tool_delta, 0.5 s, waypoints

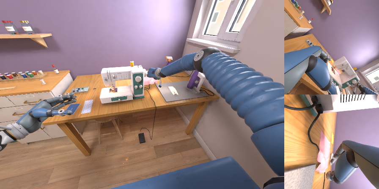R 159 518 1025, 38 57 72, -87 -5 50, 26, tips 26 39 198, 28 112 201, 11 70 119, -18 64 106. L -455 405 441, 90 3 44, 44 -4 -90, 154, tips 26 17 196, 37 -167 198, 7 -168 200, -22 -169 194. Camera 1345, 0 60 80, 100 0 0

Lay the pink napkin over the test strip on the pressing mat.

R550500538506500504499t500501500i500500500m500500500r500500500 L500500500500500500500
